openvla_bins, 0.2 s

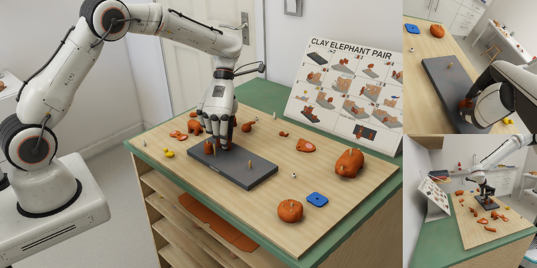R 79 23 1228, 9 86 50, -34 50 -79, 11, tips 21 43 176, 22 86 179, 9 64 89, -15 61 79, -31 60 72. Base. Camera 730, -11 -85 -52

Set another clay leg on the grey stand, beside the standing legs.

127 125 126 128 128 128 23 128 127 128 128 130 128 128 128 128 128 128 128 128 128 128 128 128 128
